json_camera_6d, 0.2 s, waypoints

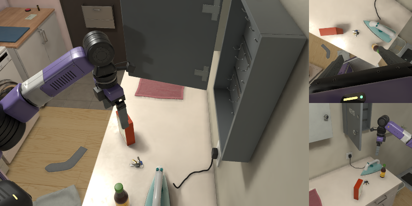R -133 39 817, 6 71 70, 59 54 -60, 110. Camera 1850, -1 -72 -69
{"arm": {"position": [-0.133, 0.039, 0.817], "rotation": [0.803, -0.454, 0.385, 0.592, 0.542, -0.597], "gripper": 0.110}}

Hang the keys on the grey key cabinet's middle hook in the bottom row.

{"arm": {"position": [-0.133, 0.053, 0.830], "rotation": [0.804, -0.454, 0.385, 0.592, 0.542, -0.597], "gripper": 0.110}}
